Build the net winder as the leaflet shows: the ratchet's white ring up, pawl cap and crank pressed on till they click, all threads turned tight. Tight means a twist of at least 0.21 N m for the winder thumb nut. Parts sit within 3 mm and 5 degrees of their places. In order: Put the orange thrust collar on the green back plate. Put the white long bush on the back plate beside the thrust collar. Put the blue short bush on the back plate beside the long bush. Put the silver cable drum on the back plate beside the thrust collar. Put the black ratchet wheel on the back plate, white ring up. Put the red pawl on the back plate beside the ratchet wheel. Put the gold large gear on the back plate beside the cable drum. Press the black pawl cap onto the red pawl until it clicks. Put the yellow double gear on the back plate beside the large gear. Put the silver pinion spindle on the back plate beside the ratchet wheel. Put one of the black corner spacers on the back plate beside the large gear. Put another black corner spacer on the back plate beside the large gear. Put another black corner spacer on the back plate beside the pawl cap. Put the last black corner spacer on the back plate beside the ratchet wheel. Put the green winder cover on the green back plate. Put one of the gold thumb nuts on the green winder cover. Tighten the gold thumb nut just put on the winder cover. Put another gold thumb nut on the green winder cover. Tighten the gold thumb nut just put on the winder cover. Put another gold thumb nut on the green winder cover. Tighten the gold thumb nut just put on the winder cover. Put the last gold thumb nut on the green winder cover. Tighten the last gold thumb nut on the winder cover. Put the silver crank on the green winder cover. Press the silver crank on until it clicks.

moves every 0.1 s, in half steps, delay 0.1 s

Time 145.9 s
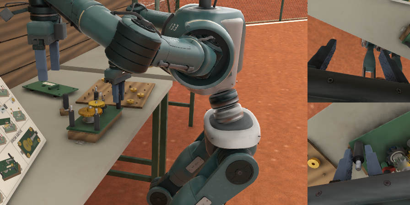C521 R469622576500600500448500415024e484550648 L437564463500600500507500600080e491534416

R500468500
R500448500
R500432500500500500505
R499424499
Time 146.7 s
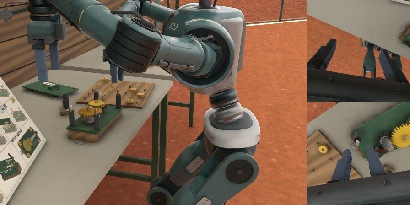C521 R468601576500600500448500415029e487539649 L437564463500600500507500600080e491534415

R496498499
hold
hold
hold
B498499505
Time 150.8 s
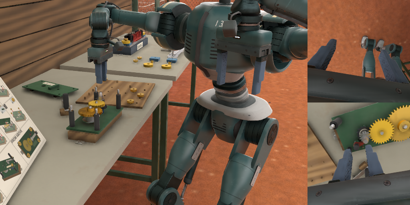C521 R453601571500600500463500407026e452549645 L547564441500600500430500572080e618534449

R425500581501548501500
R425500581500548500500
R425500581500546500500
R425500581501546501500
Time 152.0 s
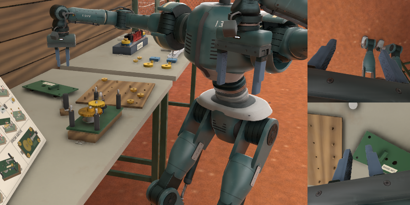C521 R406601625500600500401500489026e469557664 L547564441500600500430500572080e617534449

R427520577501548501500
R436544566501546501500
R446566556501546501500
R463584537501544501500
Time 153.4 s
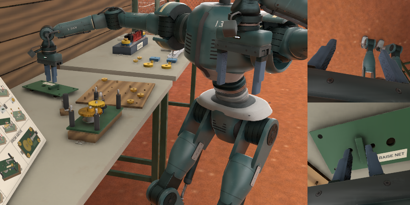C521 R388625645500600500415500552026e460555656 L547564441500600500430500572080e617534449

R494520497
R496520499
R499522499
R500524500
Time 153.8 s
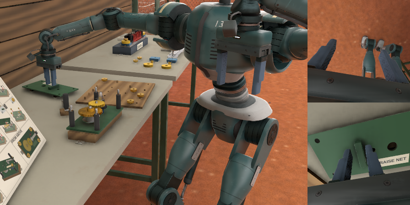C521 R387629645500600500414500552026e459555654 L547564441500600500430500572080e617534449

R500524500
R500518500
R500510500
hold
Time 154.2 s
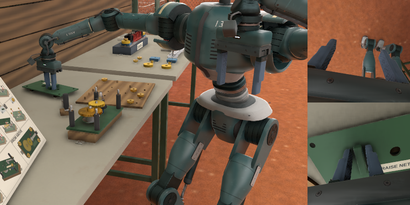C521 R386634645500600500414500552026e458556653 L547564441500600500430500572080e617534449

R500502500
R500502500500502500474
hold
hold
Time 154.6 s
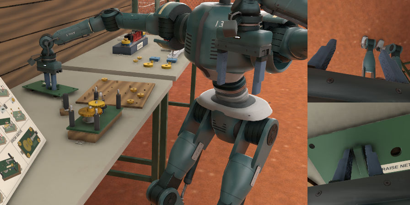C521 R387634645500600500415500552021e458556653 L547564441500600500430500572080e617534449

hold
hold
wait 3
R500484500
R500462500
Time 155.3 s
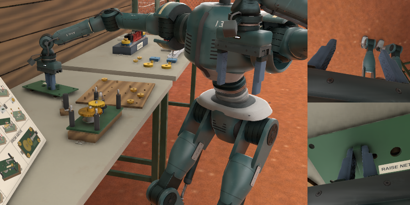C521 R387634645500600500415500552013e458556653 L547564441500600500430500572080e617534449

R501432496500510500500
R505408491500522500500
R512396481500530500500
R520398469500532500500
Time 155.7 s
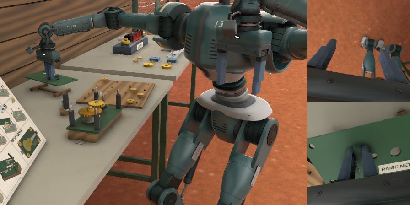C521 R387619643500600500421501561013e460555656 L547564441500600500430500572080e617534449

R532414448500532500500
R544434432501530501500
R553462419503530500500
R560482408500532500500
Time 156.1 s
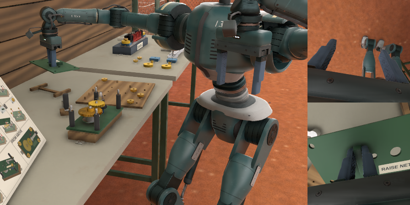C521 R395603632500600500437500578013e464554660 L547564441500600500430500572080e617534449

R563496405500532500500
R563498405500530500500
R561498404499530499500
R561500404499530499500
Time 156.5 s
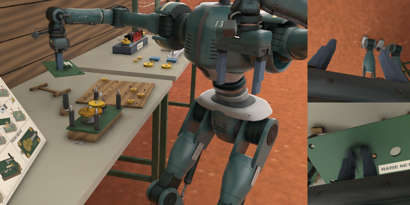C521 R407602612500600500457500590013e465554661 L547564441500600500430500572080e617534449

R564500404501530499500
R564498404501530499500
R564498404500532500500
R561500407500532500500
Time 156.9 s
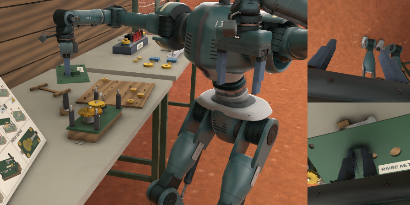C521 R420602592500600500479500598013e460553656 L547564441500600500430500572080e617534449

R561498407500532500500e464484450 Le500500500
R561498407499530499500
R560496406500532500500
R561500407501532499500
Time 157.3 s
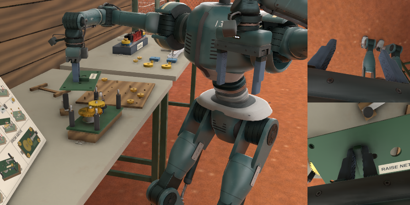C521 R433602572500600500502500600013e453551646 L547564441500600500430500572080e617534449

R559504413500530500500
R552508423499526499500
R539512443499520499500e482488446
R524516465500514500500e489496465
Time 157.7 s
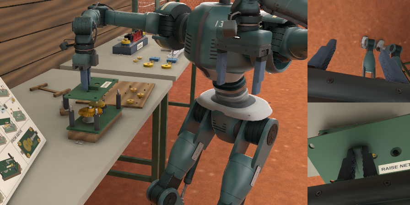C521 R444603554500600500523500597013e445549631 L547564441500600500430500572080e617534449

R511510485500508500500e495502482
Re500498494
hold
R500496500
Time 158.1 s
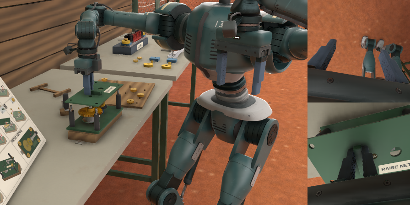C521 R446606551500600500528500596013e444548626 L547564441500600500430500572080e617535449

hold
R499502499
R497506497
R499510499
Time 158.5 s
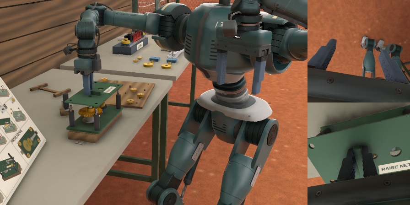C521 R446606550500600500528500596013e444548626 L547564441500600500430500572080e617535449

R500510500
R500508500
R500508500
R500508500
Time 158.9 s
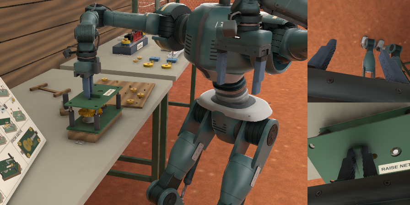C521 R445608550500600499528500596013e444549626 L547564441500600500430500572080e617535449

R503508500
R500504500
R500500500501498499500
hold
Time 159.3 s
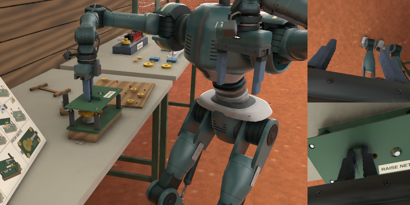C521 R446610550500600500528500596013e444550626 L547564441500600500430500572080e617535449

hold
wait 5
R500502497
R501506499
R501510499
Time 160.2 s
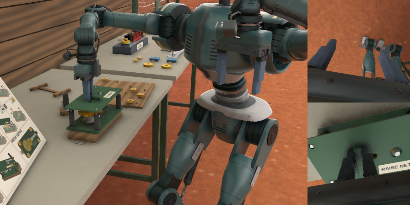C521 R446611550501600500527500596013e443550625 L547564441500600500430500572080e617535449

R501510499
R501506499500496500500
R501504499
R500502500499500499500
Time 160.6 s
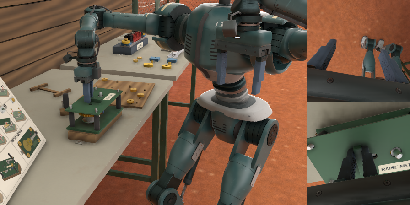C521 R446613550501600501527499596013e443550625 L547564441500600500430500572080e617535449

R500502500499504499500
R500502500500500500500
R500500500501496499500
R500500500501498499500
